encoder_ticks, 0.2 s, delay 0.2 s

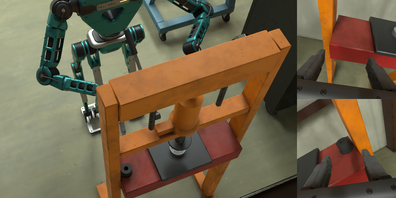R joints 39 31 -50 99 -15 -63 -98, 630 -190 74, 95 -14 -29, -22 -94 -25, 64. L joints 26 50 -33 117 15 -61 -131, 555 270 71, 87 0 -50, 0 -100 0, 86. Torso joints 220. Camera 1403 -442 1803, -45 23 -86, 38 92 4
2495,2399,1474,3177,1878,1328,934,64,2339,2620,1676,3378,2221,1358,559,86,220

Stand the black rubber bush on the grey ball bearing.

2581,2298,1409,3028,1857,1302,842,64,2338,2620,1676,3378,2221,1359,558,86,220
